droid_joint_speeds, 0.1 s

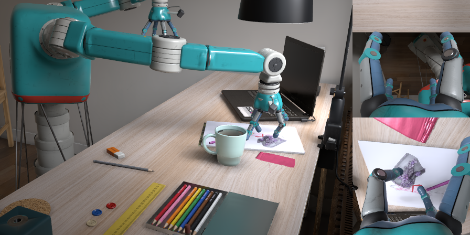R joints 73 61 -66 40 -88 80 63, 593 -544 41, 8 2 -100, -34 94 -1, 44, tips 0 -30 123, 96 0 109, 0 28 123, -96 0 108. L joints 108 21 -62 80 -78 103 -5, 418 -37 246, 0 0 -100, 0 -100 0, 126, tips 0 73 123, 73 0 123, 0 -73 123, -73 0 123. Torso joints 313. Camera -43 -1451 464, 33 88 -34, 94 -35 2

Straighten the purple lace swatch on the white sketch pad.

[0.14, 0.42, 0.04, 0.67, 0.04, 0.28, 0.34, 0.53, 0.000, 0.000, 0.000, 0.000, 0.000, 0.000, 0.000, 0.000, 0.000, 0.000, 0.000, 0.000, 0.00, 0.00, 0.00, 0.01, 0.00, 0.00, 0.01, 0.00, 0.000, 0.000, 0.000, 0.000, 0.000, 0.000, 0.000, 0.000, 0.000, 0.000, 0.000, 0.000, 0.000]
